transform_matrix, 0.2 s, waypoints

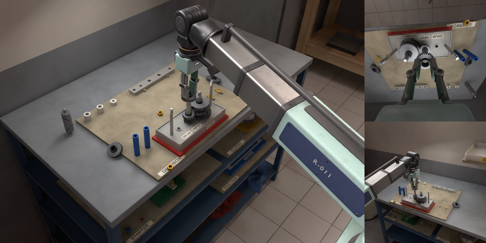R 699 -120 178, 0 0 -100, 2 100 0, 22. Base. Camera 125 540 826, 50 -55 -66, -73 -68 1
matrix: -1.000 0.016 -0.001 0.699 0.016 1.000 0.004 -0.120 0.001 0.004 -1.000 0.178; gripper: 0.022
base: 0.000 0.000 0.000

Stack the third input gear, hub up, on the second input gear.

matrix: -0.999 0.033 -0.001 0.699 0.033 0.999 0.004 -0.120 0.001 0.004 -1.000 0.151; gripper: 0.012
